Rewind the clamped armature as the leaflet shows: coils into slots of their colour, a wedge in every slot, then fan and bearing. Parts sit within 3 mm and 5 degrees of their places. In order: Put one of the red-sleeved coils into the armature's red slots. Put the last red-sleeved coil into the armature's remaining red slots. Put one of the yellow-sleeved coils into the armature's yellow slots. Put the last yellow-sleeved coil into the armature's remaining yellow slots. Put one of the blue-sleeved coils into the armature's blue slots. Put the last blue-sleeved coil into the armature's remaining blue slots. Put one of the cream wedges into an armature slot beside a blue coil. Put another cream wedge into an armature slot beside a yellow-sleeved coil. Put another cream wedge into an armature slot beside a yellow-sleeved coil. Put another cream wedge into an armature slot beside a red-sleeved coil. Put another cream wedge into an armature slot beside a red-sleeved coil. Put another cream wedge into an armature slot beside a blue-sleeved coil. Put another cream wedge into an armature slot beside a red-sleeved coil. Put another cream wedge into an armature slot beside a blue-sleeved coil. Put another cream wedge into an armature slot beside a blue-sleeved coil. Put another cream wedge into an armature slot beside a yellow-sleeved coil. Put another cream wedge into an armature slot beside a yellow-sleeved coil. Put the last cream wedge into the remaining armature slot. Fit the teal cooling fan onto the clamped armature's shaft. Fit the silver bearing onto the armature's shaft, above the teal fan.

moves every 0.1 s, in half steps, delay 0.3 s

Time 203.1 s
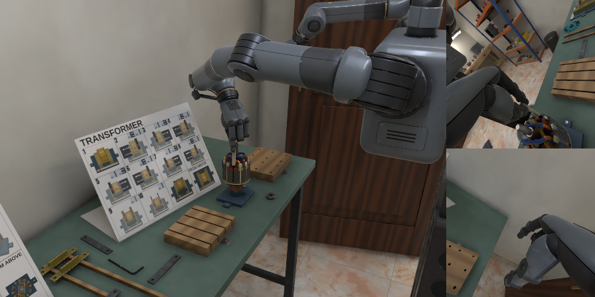C526 R550601614500600500418500557050t516501624i528591626m506544575r487540566e659541592 L508632521511598486465517592000t516463623i524448625m506455564r486457556e517556476

L500512500
L502512499
L502512499
L500510500
L500510500t503492498
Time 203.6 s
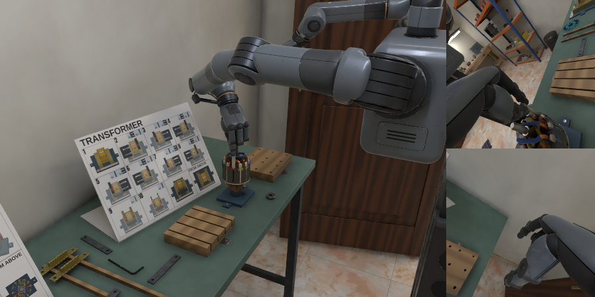C526 R550601614500600500418500557050t516501624i528591626m506544575r487540566e659541592 L508635521511598486465517592000t516463623i524448625m506455564r486457556e517558476

L500510500
L500510500
L500512500
L500512500
L500510500
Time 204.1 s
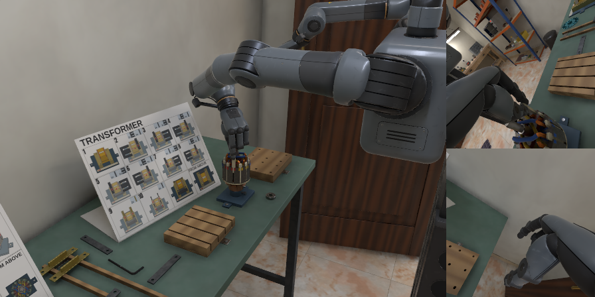C526 R550601614500600500418500557050t516501624i528591626m506544575r487540566e659541592 L508638521511598486465517592000t516463624i524448625m506455564r486457556e518560477

L500506500
hold
hold
Lt502493498i499507497
L500498500t501497499i500503499
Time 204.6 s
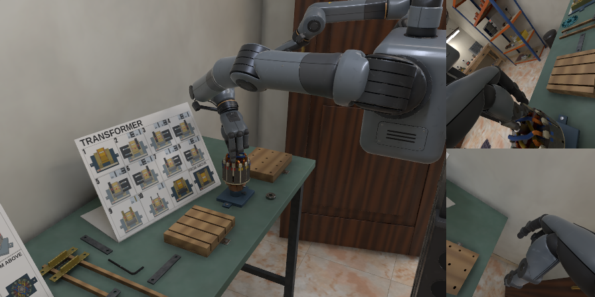C526 R550601614500600500418500557050t516501624i528591626m506544575r487540566e659541592 L508640521511598486465517592000t516463624i524448625m506455564r486457556e518562478

Lt500501500i500499500
L500496500t500501500i500499500
L500482500t500502500i500498500
L499462496t500502500i500498500
L495436483t500504500i500495500m500500501
L489422466t501509500i501489500m500501505r500501505
L476446430503500501500t501513500i502485500m500502507e468430430
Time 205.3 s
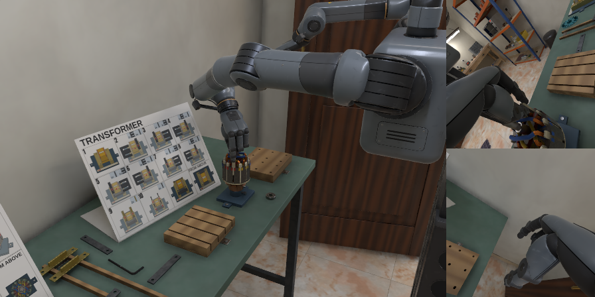C526 R550601614500600500418500557050t516501624i528591626m506544575r487540566e659541592 L508638521511598486465517592000t516465624i524446625m506455564r486457556e518561477

L467486399503502503500i501488500m500501507r500501505
L460506385503502501500t500505500m500500506r500501505
L459512383503500501500r500501505
L459514383503500501500r500501504
L460514385m500500501
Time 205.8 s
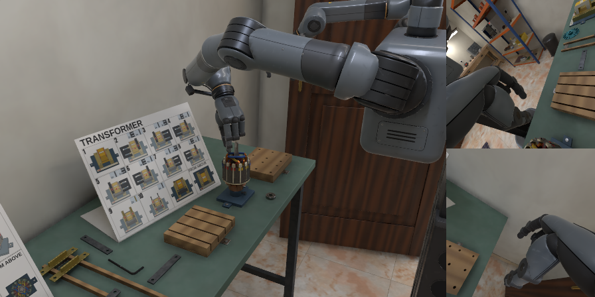C526 R551601614500600499418500557050t516501624i528591626m506544575r487540566e659541592 L503625507509599488466514593017t517477624i525431625m506457571r487458561e510545462

L461514387501502502500
L460514385501502504500e505482415
L460512385503500503500e510482417
L461512387503500501500
L460514385501502502500
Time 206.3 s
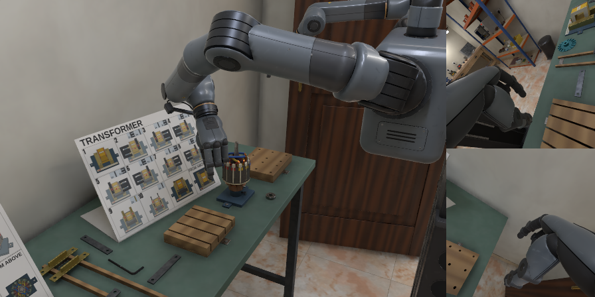C526 R550601614500600499418500557050t516501624i528591626m506544575r487540566e659541592 L491629475507599491466511593019t517478624i526429625m506456575r487460567e506539435

L460514385501502504500
L461512387503502503500
L461512387e527510427
L462514384501500504500
L461514387501500504500e530518436
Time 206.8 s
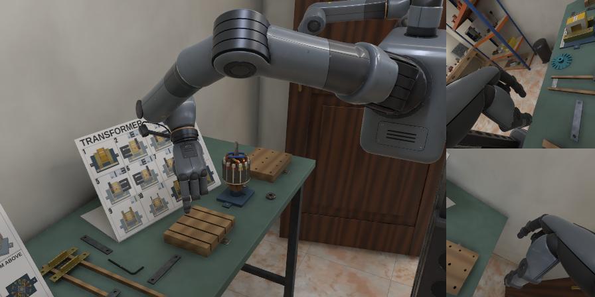C526 R550601614500600499418500557050t516501624i528591626m506544575r487540566e659541592 L480633443505600494467508594019t517478624i526429625m506456575r487460567e510537413

L461512387503502503500
L460514385
L461524388501500504500
L464540396501500504500
L468566411501502504500
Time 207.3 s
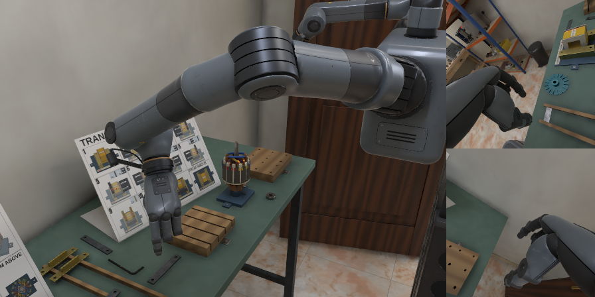C526 R550601614500600500418500557050t516501624i528591626m506544575r487540566e659541592 L469636411503600497468504595019t517478624i526429625m506456575r487460567e517540394

L475588432
L484594461501500502500
L493588485
L499566498
L501538504
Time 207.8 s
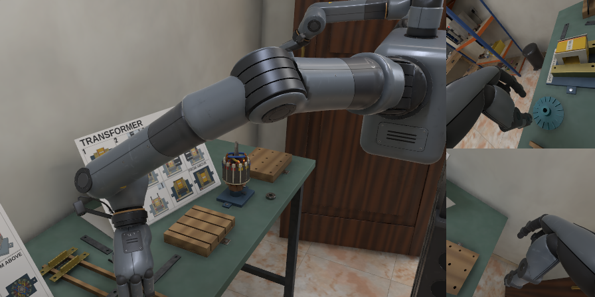C526 R550601614500600500418500557050t516501624i528591626m506544575r487540566e659541592 L460651385502600498469502595019t517478624i526429625m506456575r487460567e517549392

L501516504
hold
hold
hold
L500514500
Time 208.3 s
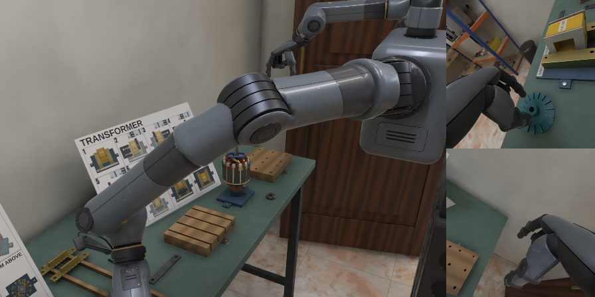C526 R550601614500600500418500557050t516501624i528591626m506544575r487540566e659541592 L459666383501600499469502595019t517478624i526429625m506456575r487460567e514558396

L502528499
L504538499
L504538499
L502530499
L500516500
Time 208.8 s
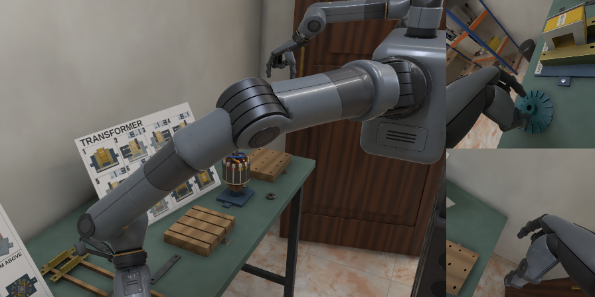C526 R550601614500600500418500557050t516501624i528591626m506544575r487540566e659541592 L459670383501600499469502595019t517478624i526429625m506456575r487460567e513560397

L500508500
hold
L500508500
hold
Lt501497500i500504500
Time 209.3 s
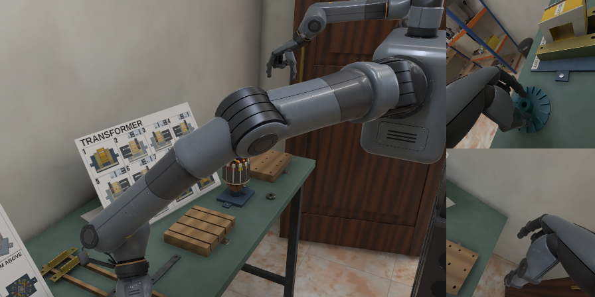C526 R551601614500600499418500557050t516501624i528591626m506544575r487540566e659541592 L459674383500600499468501595019t516478624i526429625m506456575r487460567e512564398

Lt501495500i500506500
L500508500499500498500i499506500
Lt500495500i499506500
Lt500496500
Lt500498500i500504499
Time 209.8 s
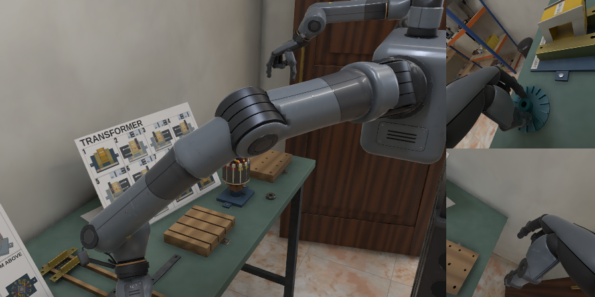C526 R551601614500600500418500557050t516501624i528591626m506544575r487540566e659541592 L459675383500600499469501595014t517475624i525434625m506456575r487460567e512564398

Lt501494498i499507497m500500499r500500499
Lt501490497i499511496m500500497r500500497
hold
Lt502489497i499510497m500500497r500500497
Lm500500497r500500497
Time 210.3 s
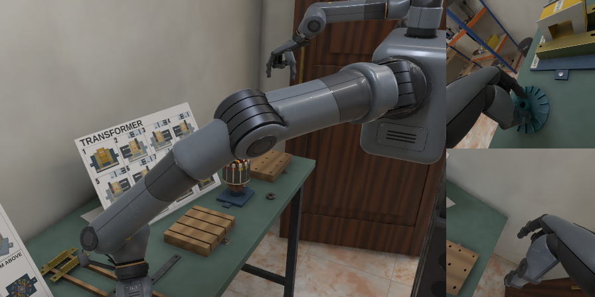C526 R550601614500600500418500557050t516501624i528591626m506544575r487540566e659541592 L459675383501600499469501595010t516473624i525437625m506456574r487460566e512565399

Lt502490498m500500497r500500497
Li499511497m500500497r500500497
hold
Lm500500497r500499497
L500498500
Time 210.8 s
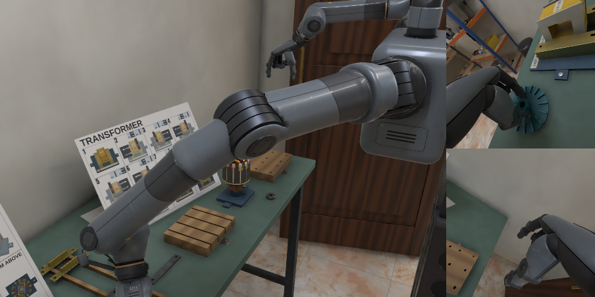C526 R550601614500600500418500557050t516501624i528591626m506544575r487540566e659541592 L459676383501600499469501595009t516472623i525437625m506456569r487459561e512565399

L502488499m500500497r500499498
L502474499
L500450500
L500426500m500499499r500499499
L500402500
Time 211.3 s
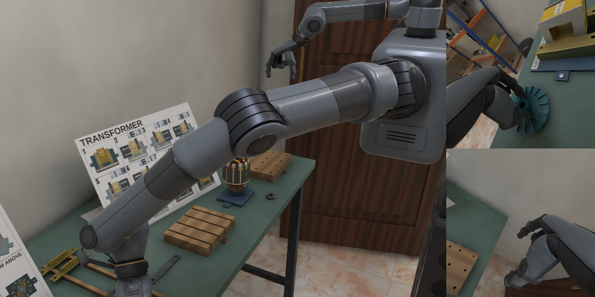C526 R550601614500600500418500557050t516501624i528591626m506544575r487540566e659541592 L459674383501600499469501595009t516473623i525438625m506456565r487458557e512564398

L502388499
L503382501
L502384506
L506384519500504500500
L513392536499506498500
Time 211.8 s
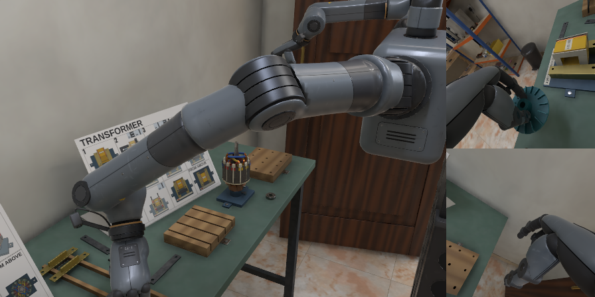C526 R550601614500600500418500557050t516501624i528591626m506544575r487540566e659541592 L459649383500600499468501595010t516473623i525438625m506455564r486457556e518550390

L521410561499508498500
L529430585497512499500
L533458601497514499500
L536480610499516498500e485484519
L537494612501516497500t503489498e475486529
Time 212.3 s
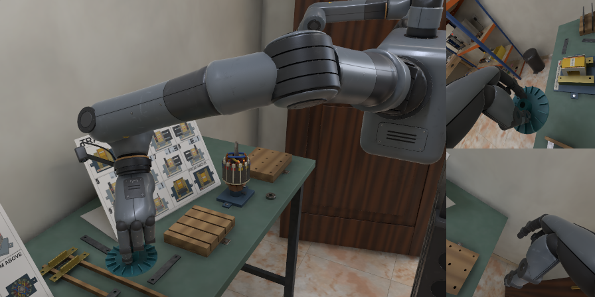C526 R550601614500600500418500557050t516501624i528591626m506544575r487540566e659541592 L463621393500600499474501596010t516473623i525438625m506455563r486457556e528539382

L538500614502516499500e470490537
L539502612500516500500
L539500613499516498500
L539500612501516497500
L539500612502516499500
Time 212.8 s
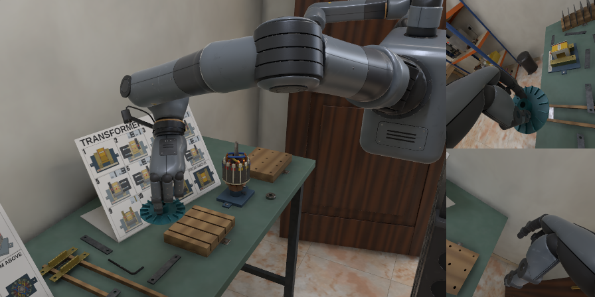C526 R550601614500600500418500557050t516501624i528591626m506544575r487540566e659541592 L473617423500600499489501599010t517473624i525438625m506455563r486457556e524535388

L539500612502516499500e464492572
L539500612502516499500
L536500610500516500500
L538500610500516500500
L539500612502518499500
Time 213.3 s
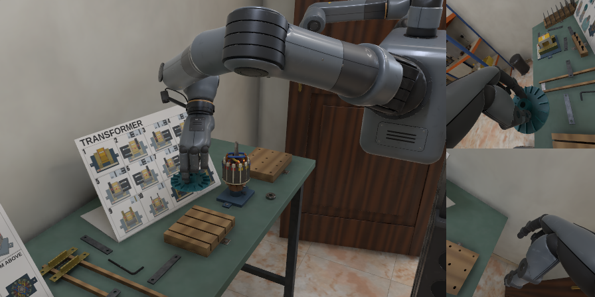C526 R550601614500600500418500557050t516501624i528591626m506544575r487540566e659541592 L485617457500600499506501600010t517473624i525437625m506455563r486457556e512534409

L539500612502518499500
L538500610502516499500e492502597
L538498610502516499500
L539498612500516500500
L539500612500516500500e520498605
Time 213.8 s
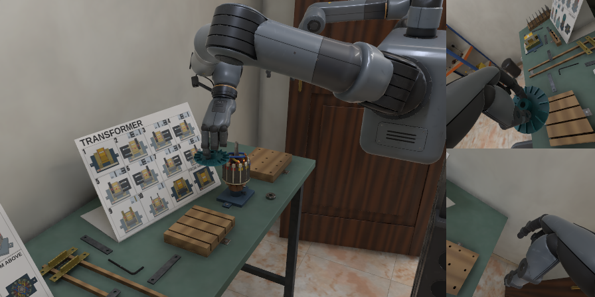C526 R550601614500600500418500557050t516501624i528591626m506544575r487540566e659541592 L495618485500600498520501598010t517473624i525437625m506455563r486457556e507535429

L536500610502516499500e530494602
L536502608502516499500e532510595
L533512592502514499500e531518580
L527524573503512501500e528522564
L513528542503508501500e516522537
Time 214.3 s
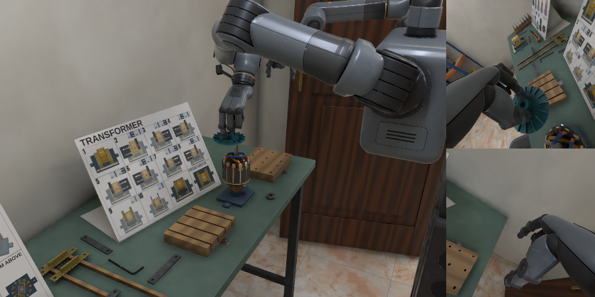C526 R550601614500600500418500557050t516501624i528591626m506544575r487540566e659541592 L505617516500600498535502594010t517473624i525437625m506455563r486457556e511536458

L503526516e505518515
L498514501e499510503
hold
L499500498
hold
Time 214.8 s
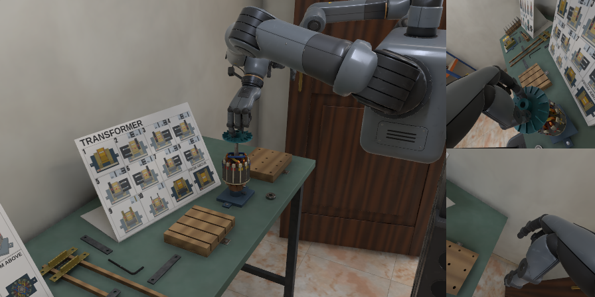C526 R550601614500600500418500557050t516501624i528591626m506544575r487540566e659541592 L510624530500600499542501591010t517473624i525437625m506455563r486457556e518542474

hold
hold
L499500498500502500500
L497502499499508498500
L497504499499508498500
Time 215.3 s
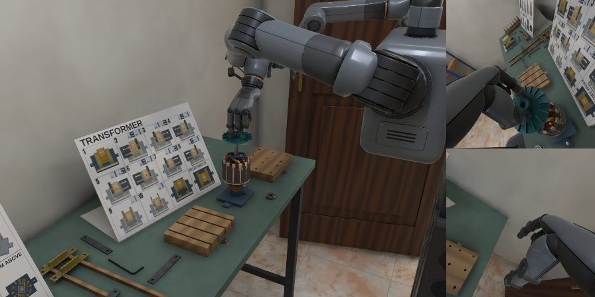C526 R550601614500600500418500557050t516501624i528591626m506544575r487540566e659541592 L510624530500600499542501591010t517473624i525437625m506455563r486457556e517542474

L498508501
L500510500500502500500
L500512500
L500512500
L500510500
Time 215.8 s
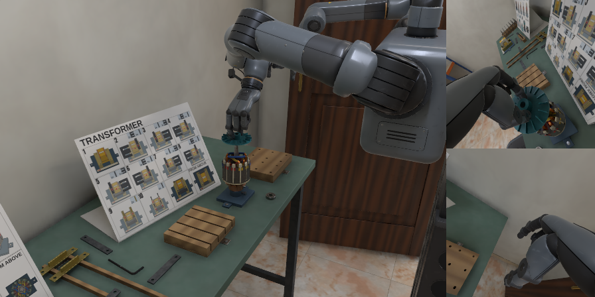C526 R550601614500600500418500557050t516501624i528591626m506544575r487540566e659541592 L510625530501600499546501589010t517473624i525437625m506455563r486457556e517542473

L499510498
L500510500
L502512499
L502512499
L500510500
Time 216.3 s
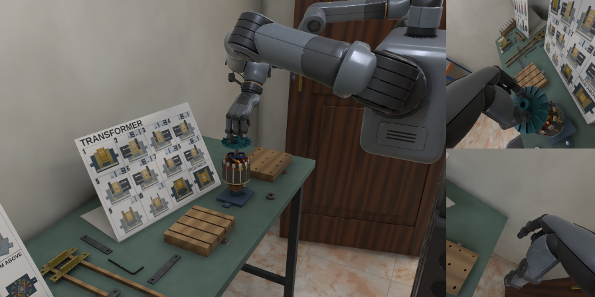C526 R550601614500600500418500557050t516501624i528591626m506544575r487540566e659541592 L509628530501600499546501589010t517473624i525437625m506455563r486457556e517544474

L500510500
L500512500
L500512500
L499510498
L500510500
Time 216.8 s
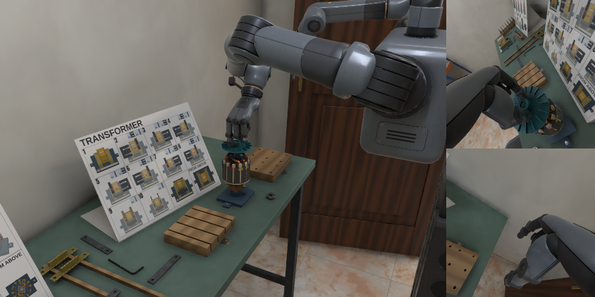C526 R550601614500600500418500557050t516501624i528591626m506544575r487540566e659541592 L510631530501600499546501589010t517472624i525437625m506455563r486457556e517546475

L500510500
L500510500
L500510500
hold
L502502499
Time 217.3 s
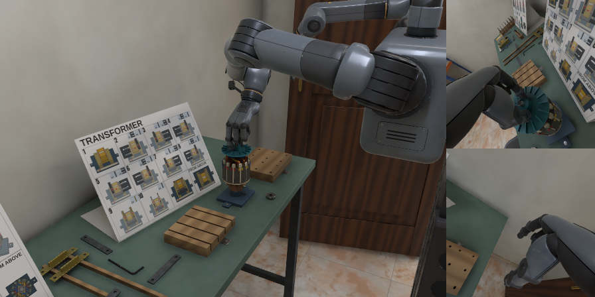C526 R550601614500600500418500557050t516501624i528591626m506544575r487540566e659541592 L509635530501600499546501589010t517472624i525437625m506455563r486457556e517548475

hold
hold
hold
Rt500499500i500502500
Rt501495500i501506500
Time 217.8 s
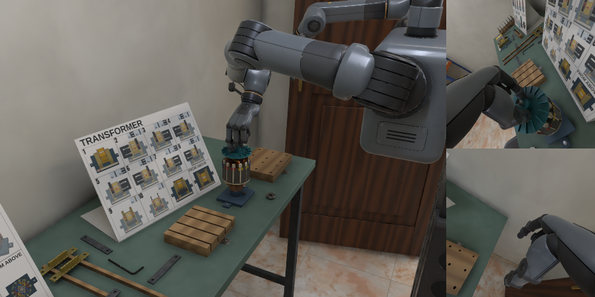C526 R550601614500600500418500557050t516501624i528591626m506544575r487540566e659541592 L510636530501600499546501589010t517472624i525437625m506455563r486457556e517549476

Rt501490499i501511499
Rt501489498i501511498
Rt500492498
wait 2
Rt500499500
hold
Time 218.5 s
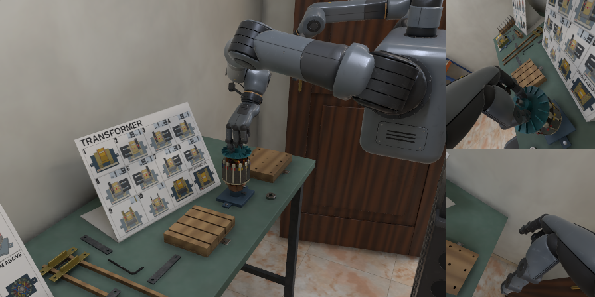C526 R550601614500600500418500557068t517489622i529604624m506544575r487540566e659541592 L510636530501600499546501589010t517472624i525437625m506455563r486457556e517549476

hold
hold
Rt500504502i500495501 Lt501494498i500506498
Rt500510502i499490501 L500498500t500499500i500501500
Rt500510501i499490500 Lt500501500i500499500
Rt500511500i499493499 Lt500502500i500499500
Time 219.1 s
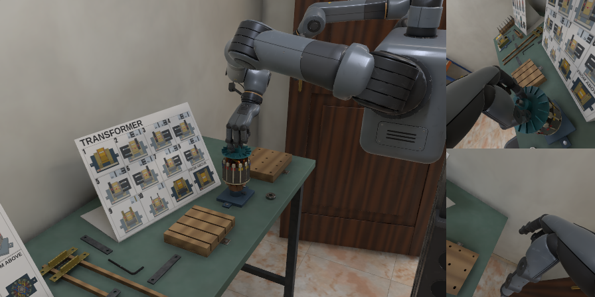C526 R550601614500600500418500557070t517487622i529603624m506544575r487540566e659541592 L510636530501600499546501589010t517472624i525437625m506455563r486457556e517549476

Rt500510496i500492493 Lt500502500i500498500
R499500496t500512488i499490487 L499496498t500503500i500498500
R499504484500506500500t500512485i499489485 L499484498t500505500i501493500m500501504r500501503
R498508465500512500500t500509489i500493492 L499466496500498500500t500503500m500500506r500502506
R491514436500522500500t500502500i500498499m500500499r500500499 L498440482500486500500i500496500m500500506r500503507
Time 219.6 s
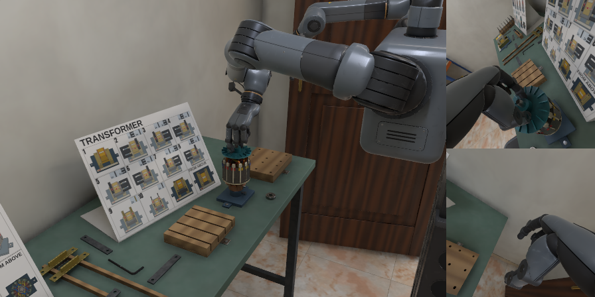C526 R550601614500600500418500557043t517505622i527585622m506544575r487540566e659541592 L510635530501600499546501589014t517475624i525434626m506455563r486457556e517548476

R487520410500530500500t500500499i500500499m500499500r500500501 L496424461500472500500i500499499m500500506r500501506
R486524395502534499500t500499499i500501499m500499500r500500501 L493436437500456500500m500500505r500500504
R485526392502536499500t500503498i500498499m500500499r500500499 L492454421500444500500m500500504e481460439
R483526392500538500500m500500497r500500497e388452516 L492470413499438498500r500500502e481464431
R484526394500538500500t500500499i500501500m500500501r500499500e363448505 L491476411499434498500r500500501e477480419
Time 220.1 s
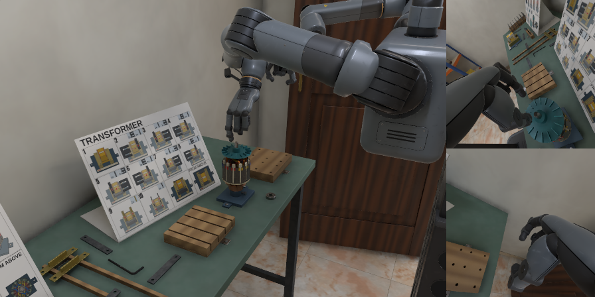C526 R549605598500600499430500571029t517515610i527577610m506544575r487540567e654538594 L509622524500600499533500595020t517479624i526429625m506456572r487460564e515542470

R486528393500538500500t500502498i500498498m500500501r500500501e348454491 L490480409499432498500e477488411
R485530392500536500500t500499499i500499499m500500502r500500502e340468476 L490480409499434498500
R485532392500536500500t500500499e339484460 L492480408499434498500
R488536393500536500500e345502447 L492480408497434499500
R487540397500536500500e358520439 L493480410497434499500
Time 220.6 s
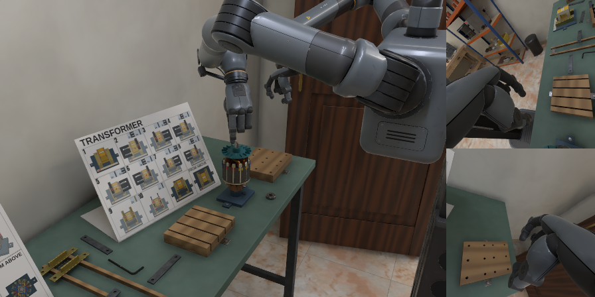C526 R545613568500600500459500591025t517517608i527575609m506543574r487540566e622526596 L507613501500600501474499596020t517479624i526428625m506456575r487460567e509534449

R488548399498534501500e370534432 L493478410499432498500
R490560407498532501500 L494480412499434498500
R491570417500528500500 L494480412499436498500
R493588444500518500500 L493480410499434498500
R497602470498508501500 L492480414500436500500
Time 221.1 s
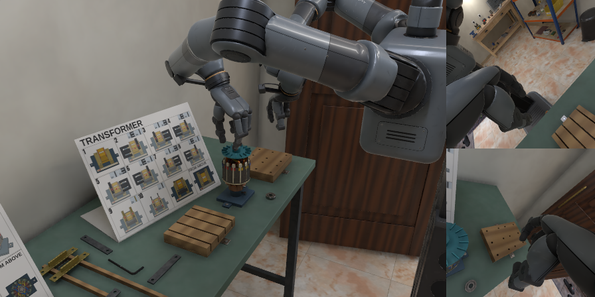C526 R541625540500600501492499600026t517517607i527575609m506543575r487540567e581529582 L505608476500600501422500562020t517479624i526428625m506456575r487460567e510532420

R501610489498504501500 L495480424497444499500
R502612499 L496482434497452499500
R501600504 L496490455500466500500
R501584502 L499494475500480500500
R499560503 L499498490
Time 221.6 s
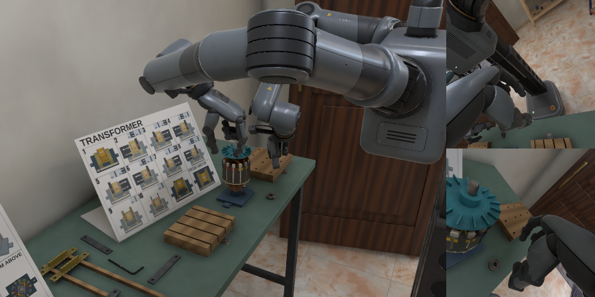C526 R540652529501600501505499600026t517517607i527575609m506543575r487540567e562548568 L503602453500600500400500509020t517479624i526428625m506456575r487460567e522533392

R501536502 L499500498499498498500
R501514502
R501502502
hold
hold
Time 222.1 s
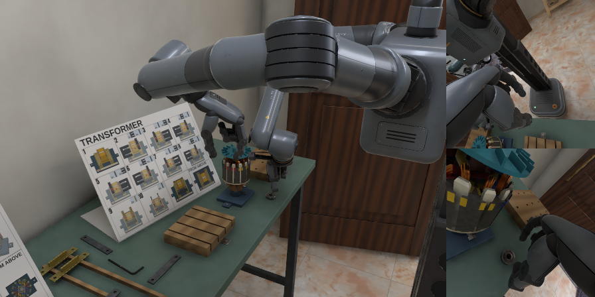C526 R540669529501600500505500600026t517517607i527575609m506543575r487540567e559562564 L502601448500600500400501495020t517479624i526428625m506456575r487460567e528534385

R500516500
R501532502
R503540501
R502540499 L500498500
R500532500
R500520500
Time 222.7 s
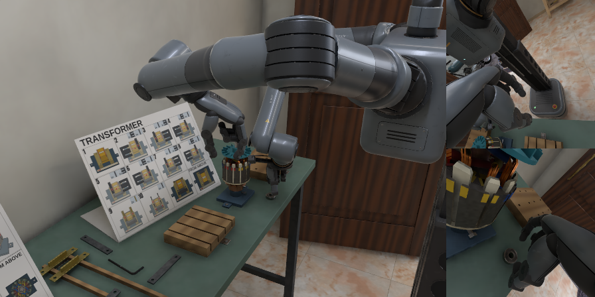C526 R540673529500600500505500600026t517517607i527575609m506543575r487540567e559565563 L502601448500600500400500496020t517479624i526428625m506456575r487460567e528535385

L500500500
hold
hold
R500502500
R500508500
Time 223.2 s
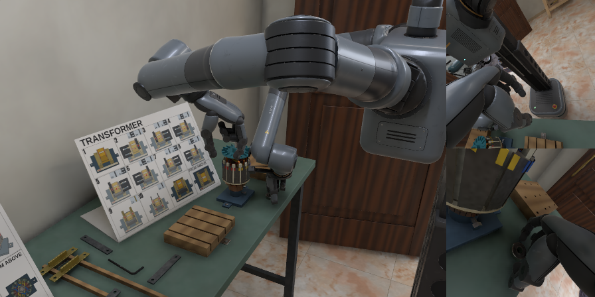C526 R540680529500600500505500600026t517517607i527575609m506543575r487540567e559570561 L502601448500600500400500496020t517479624i526428625m506456575r487460567e528534385

R500510500
R500508500
R500500500
Rt500500501i500501501
R500500500
hold
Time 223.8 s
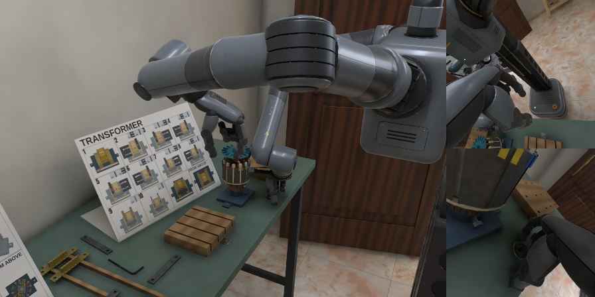C526 R540681529500600500505500600026t517517607i527575608m506543575r487540567e559571561 L502601448500600500400500496020t517479624i526428625m506456575r487460567e528534385

hold
hold
Rt500504500i500496500
Rt500510500i499490500
Rt500512500i499488500
R500502500i499495500
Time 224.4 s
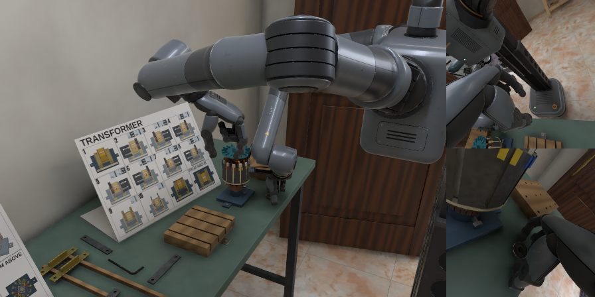C526 R540681529500600500505500600025t517517608i527575609m506543575r487540567e559571561 L502601448500600500400500496020t517479624i526428625m506456575r487460567e528534385

Rt500498500i500500499
Rt501496499i500497498m500500499r500500499
Rt501499498i500494497m500500497r500500497
Rt501501499
Rt500505499i499495499m500500497r500500497
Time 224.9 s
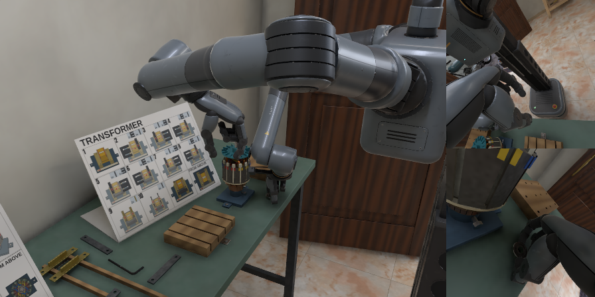C526 R540681529500600500505500600014t517525608i526568609m506543575r487540567e559571561 L502601448500600500400500496020t517479624i526428625m506456575r487460567e528534385

Rt500505499i499495499m500500497r500500497
R501502502t500505499i499494498m500500497r500500497
Ri499493498m500500497r500500497
Rm500500497r500500497
hold
